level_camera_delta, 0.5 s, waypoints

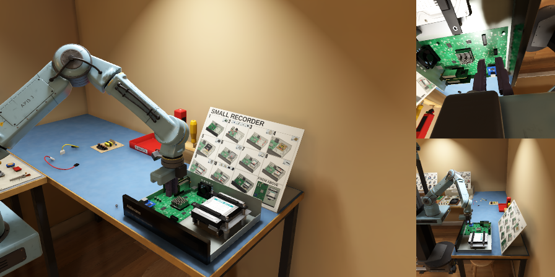R -99 531 907, 0 100 0, -59 0 -81, 16. Base. Camera 656, 1 37 93, 100 -2 0

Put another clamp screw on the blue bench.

R651503432500507499500
